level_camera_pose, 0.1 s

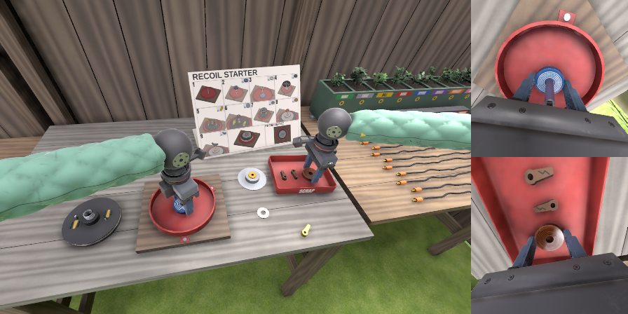R 298 540 485, 0 100 0, -19 0 98, 55. L -119 523 334, 0 100 0, 67 0 -75, 54. Base. Camera 560, 4 70 71, 100 -6 0
R575635371500600500481500598055 L470631333500600500567500425054 B500500500

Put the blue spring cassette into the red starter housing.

R574635371500600500481500598045 L470631333500600500567500425044
